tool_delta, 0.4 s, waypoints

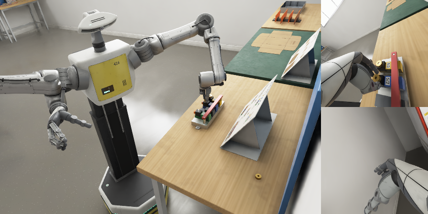R -351 509 618, 84 31 -44, -41 -17 -90, 104, tips 9 -10 133, 25 112 135, 7 113 135, -11 113 131. L 197 839 1236, 0 100 0, -2 0 -100, 24, tips 15 -31 134, 26 -70 136, 6 -71 136, -11 -45 62. Base. Camera 935, -6 57 82, 99 11 0

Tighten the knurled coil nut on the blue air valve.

R500499499500500500500 L501499500500499396504t500502500i500497500m500498500r500501506 B500500500
